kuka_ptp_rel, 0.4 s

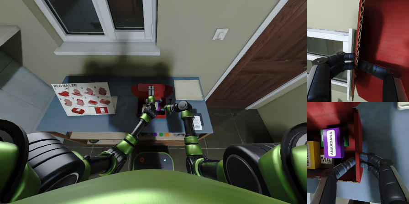R joints -2 -4 97 51 -76 79, 508 -99 73, 34 17 -92, 4 -99 -16, 5, tips 0 -11 144, 12 11 145, -12 11 145. L joints -31 0 89 -42 -41 51, 638 20 212, 99 -1 17, 17 0 -99, 0, tips 0 3 124, 12 -12 131, -12 -12 130. Torso joints 722. Base. Camera 98 1 911, 50 0 -86, 1 -100 0

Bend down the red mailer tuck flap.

R: GRIP(0.0)
R: SET_thumb({thumb_x 0.0, thumb_y 1.1, thumb_z 0.8})
R: SET_index({index_x 0.0, index_y -0.9, index_z -0.1})
R: SET_middle({middle_x 0.0, middle_y -1.0, middle_z -0.1})
L: PTP_REL {A1 0.01, A2 0.06, A3 -0.24, A4 -0.13, A5 0.14, A6 0.17}
L: SET_thumb({thumb_x 0.0, thumb_y -2.2, thumb_z -2.9})
